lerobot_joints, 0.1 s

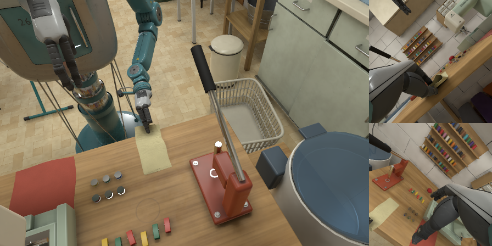R joints 118 -1 -91 94 -106 90 -85, 458 89 344, 0 0 -100, 100 0 0, 96, tips 15 -12 123, 21 106 124, 4 106 125. L joints -18 22 -22 108 -93 -25 107, 414 205 10, 71 -3 -71, -71 3 -71, 0, tips 15 -39 126, 17 -55 126, 6 -44 75. Torso joints 300. Camera 919 192 646, -60 17 -78, 33 94 -4
{"right_j1.pos": 118.0, "right_j2.pos": -1.0, "right_j3.pos": -91.1, "right_j4.pos": 94.3, "right_j5.pos": -106.5, "right_j6.pos": 90.4, "right_j7.pos": -84.6, "right_grip.pos": 100, "right_thumb_x.pos": 15.0, "right_thumb_y.pos": -12.0, "right_thumb_z.pos": 123.1, "right_index_x.pos": 21.2, "right_index_y.pos": 105.6, "right_index_z.pos": 124.3, "right_middle_x.pos": 4.0, "right_middle_y.pos": 106.3, "right_middle_z.pos": 125.3, "left_j1.pos": -18.3, "left_j2.pos": 22.2, "left_j3.pos": -21.5, "left_j4.pos": 107.7, "left_j5.pos": -93.5, "left_j6.pos": -24.7, "left_j7.pos": 107.4, "left_grip.pos": 0, "left_thumb_x.pos": 15.1, "left_thumb_y.pos": -39.2, "left_thumb_z.pos": 125.7, "left_index_x.pos": 16.5, "left_index_y.pos": -54.9, "left_index_z.pos": 126.5, "left_middle_x.pos": 6.4, "left_middle_y.pos": -43.9, "left_middle_z.pos": 74.6, "t1.pos": 299.7}

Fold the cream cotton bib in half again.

{"right_j1.pos": 118.0, "right_j2.pos": -1.0, "right_j3.pos": -91.1, "right_j4.pos": 94.3, "right_j5.pos": -106.5, "right_j6.pos": 90.4, "right_j7.pos": -84.6, "right_grip.pos": 100, "right_thumb_x.pos": 15.0, "right_thumb_y.pos": -12.0, "right_thumb_z.pos": 123.1, "right_index_x.pos": 21.2, "right_index_y.pos": 105.6, "right_index_z.pos": 124.3, "right_middle_x.pos": 4.0, "right_middle_y.pos": 106.3, "right_middle_z.pos": 125.3, "left_j1.pos": -18.4, "left_j2.pos": 22.1, "left_j3.pos": -21.3, "left_j4.pos": 108.0, "left_j5.pos": -92.8, "left_j6.pos": -24.4, "left_j7.pos": 106.9, "left_grip.pos": 0, "left_thumb_x.pos": 15.2, "left_thumb_y.pos": -42.6, "left_thumb_z.pos": 123.9, "left_index_x.pos": 17.5, "left_index_y.pos": -47.9, "left_index_z.pos": 124.3, "left_middle_x.pos": 6.4, "left_middle_y.pos": -43.9, "left_middle_z.pos": 74.7, "t1.pos": 299.7}
